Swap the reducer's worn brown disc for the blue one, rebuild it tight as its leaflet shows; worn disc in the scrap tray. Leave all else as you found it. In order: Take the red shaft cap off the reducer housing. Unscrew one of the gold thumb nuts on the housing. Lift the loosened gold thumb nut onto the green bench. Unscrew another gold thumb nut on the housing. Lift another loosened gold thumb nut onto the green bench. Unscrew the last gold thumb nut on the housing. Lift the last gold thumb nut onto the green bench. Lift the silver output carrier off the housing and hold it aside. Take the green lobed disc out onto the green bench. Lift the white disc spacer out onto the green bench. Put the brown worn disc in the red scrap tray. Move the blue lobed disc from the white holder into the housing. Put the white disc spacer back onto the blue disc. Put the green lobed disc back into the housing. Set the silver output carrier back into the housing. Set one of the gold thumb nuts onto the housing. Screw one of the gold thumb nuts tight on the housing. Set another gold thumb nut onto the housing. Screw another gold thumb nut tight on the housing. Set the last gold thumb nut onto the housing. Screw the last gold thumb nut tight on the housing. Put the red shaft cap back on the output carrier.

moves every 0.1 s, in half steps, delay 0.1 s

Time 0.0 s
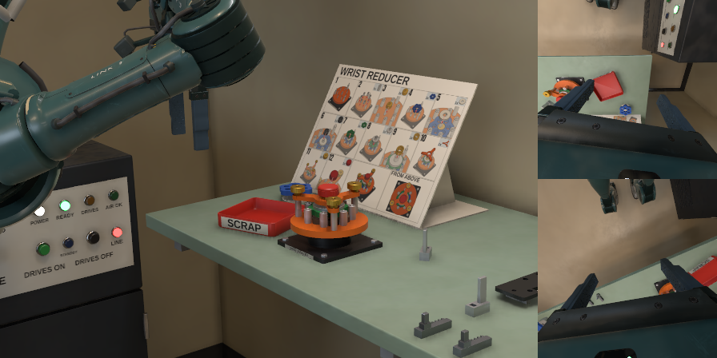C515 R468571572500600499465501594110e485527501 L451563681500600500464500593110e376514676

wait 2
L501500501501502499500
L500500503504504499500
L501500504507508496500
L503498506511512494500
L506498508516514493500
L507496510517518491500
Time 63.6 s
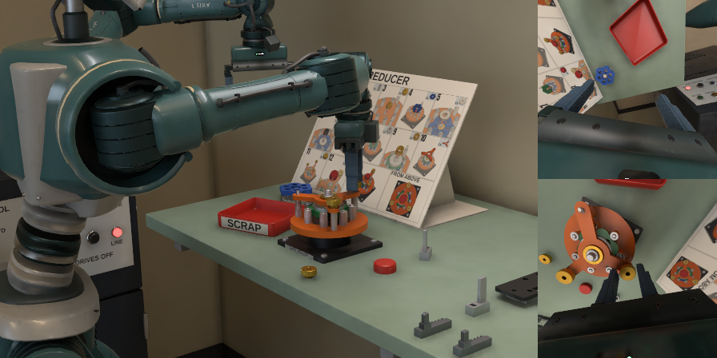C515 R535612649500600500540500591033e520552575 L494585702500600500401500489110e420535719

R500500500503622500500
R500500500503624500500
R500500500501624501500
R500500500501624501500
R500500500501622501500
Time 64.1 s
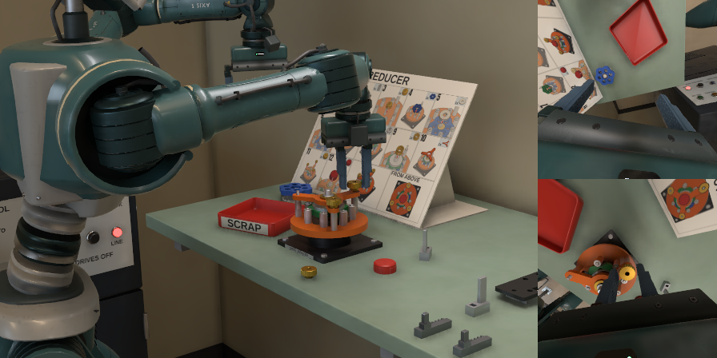C515 R535612649500600500600500504033e520551575 L494585702500600500401500489110e420535719

R500500500501622501500
R501500499500624500500e496484501
R500500500500624500500
R500498500501624501500
R500500500503622500500
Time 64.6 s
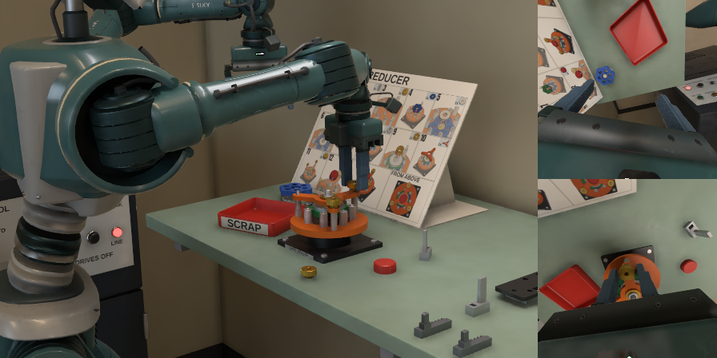C515 R535612649500600500548500412033e519548576 L494585702500600500401500489110e420534719

R501500499503624500500
R500500500501624501500
R500498500501624501500
R500500500501622501500
R500500500501622501500
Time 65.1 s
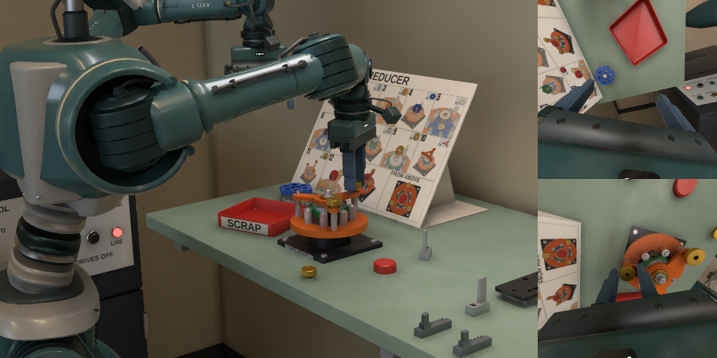C515 R535612649500600500443500418033e519546576 L494585702500600500401500489110e420534719

R500500500501616501487
R500498500500574500500
R500500500500520500500
R500500500500454500500
R500500500499404499500
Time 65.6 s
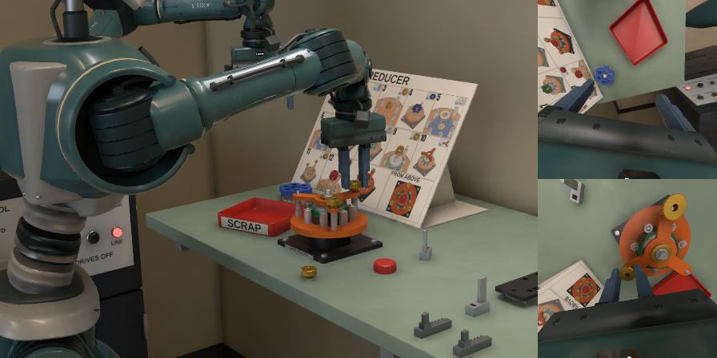C515 R535612649500600500406500465025e518544577 L493585702500600500401500489110e420534719

R500500500499380499492
R500500500499376499500
R499500499499376499500
R499500499497376500500
R499500499497376500500
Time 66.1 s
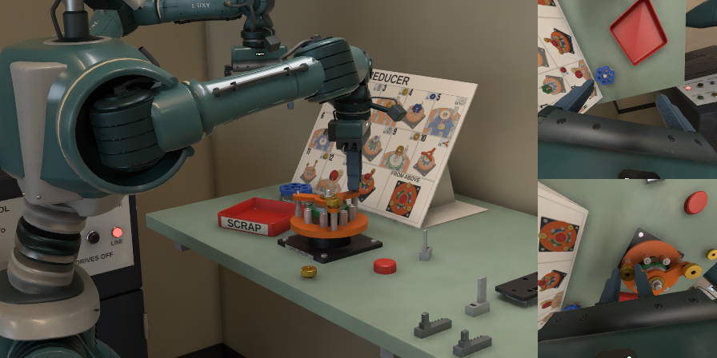C515 R535612649500600501486501401025e519547576 L494585702500600500401500489110e420534719

R499500499499378499500
R499500499499378499500
R497500497497376497500
R499500496496376499500
R499500496496376499500
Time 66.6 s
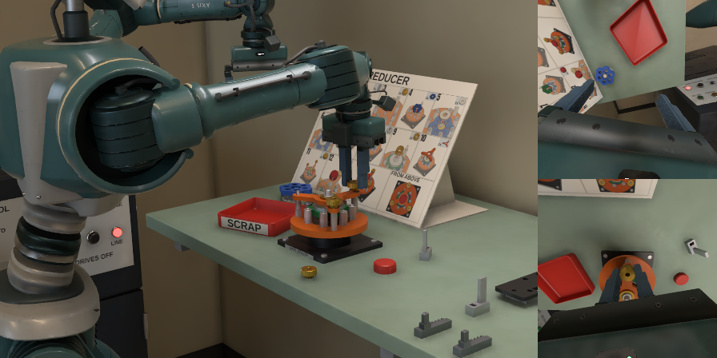C515 R535612649500600501582500443025e520550575 L494585702500600500401500489110e420534719

R500500497496376499500
R500500497497376497500
R500500497497376497500
R501500496497376497500
R501500496497376497500
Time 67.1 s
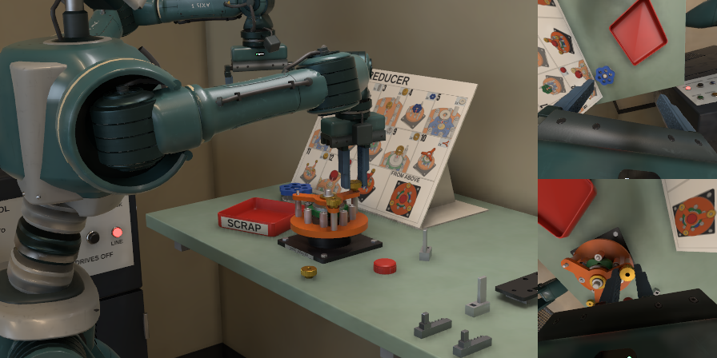C515 R535612649500600501588500548025e520552575 L494585702500600500401500489110e420534719

R501500496497378497500
R503500497497378497500
R503500497499376499500
R503502497499376499500
R501502499497376497500
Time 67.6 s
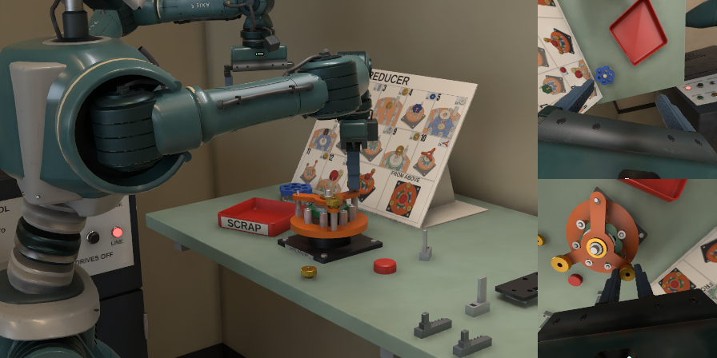C515 R535612649499600501495499600025e520553575 L493585702500600500401500489110e420534719

R503502500497378497500
R503502500499386499500
R503502500499426499500
R503502500499470499500
hold
